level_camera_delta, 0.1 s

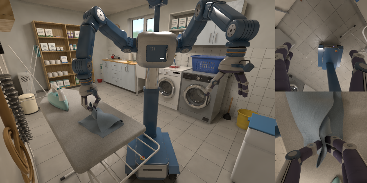R -246 326 626, 7 99 10, -68 12 -73, 0, tips 0 -6 143, 12 10 147, -12 12 147. L 364 185 491, 0 100 0, -100 0 1, 126, tips 0 75 145, 12 -74 147, -12 -74 147. Camera 1296, 0 34 94, 100 0 0

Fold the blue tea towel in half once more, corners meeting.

R498501499t500507497i500494498m500493498 L500501500
